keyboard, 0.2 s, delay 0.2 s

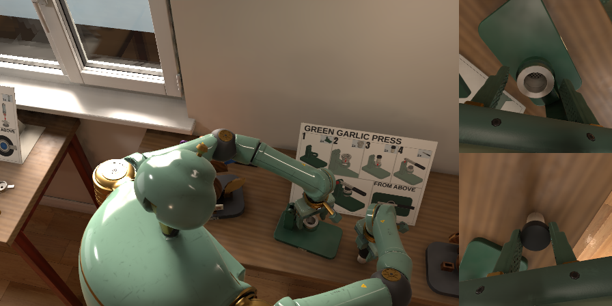R 378 1293 613, 0 100 0, 37 0 -93, 36. L 216 1251 704, 1 100 0, -93 0 -38, 70. Base. Camera 1350, -3 79 62, 100 3 0

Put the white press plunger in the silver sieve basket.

R> a16 r24 w9 x10 L> a4 r30 w9 q4
